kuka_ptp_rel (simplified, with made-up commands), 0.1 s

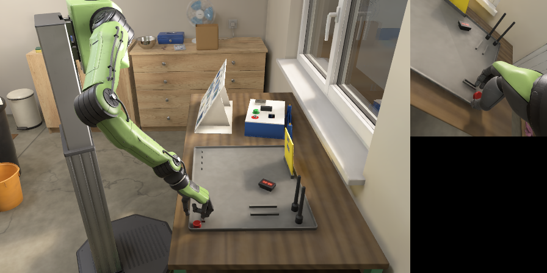R joints -55 61 96 -22 82, 195 -490 46, -11 3 -99, 90 -42 -12, 36, tips 15 21 124, 23 72 125, 7 73 125, -10 40 65. Torso joints 840. Base. Camera -114 -1283 825, 35 79 -49, 91 -42 -2

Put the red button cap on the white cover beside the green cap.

PTP_REL {A1 -0.36, A2 0.75, A3 -1.46, A4 2.39, A5 1.15}
GRIP(35.3)
